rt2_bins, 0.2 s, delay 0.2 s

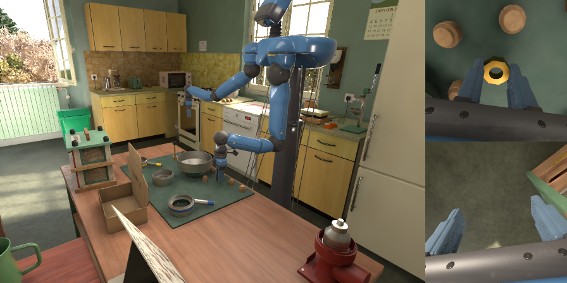R 469 -698 953, 0 0 -100, 0 100 0, 94. L 363 250 832, 0 0 -100, -8 100 0, 34. Base. Camera 586 1398 1453, -15 -93 -34, -99 15 2

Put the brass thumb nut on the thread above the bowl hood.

0 128 128 128 128 128 128 0 119 154 136 127 127 158 255 128 128 128
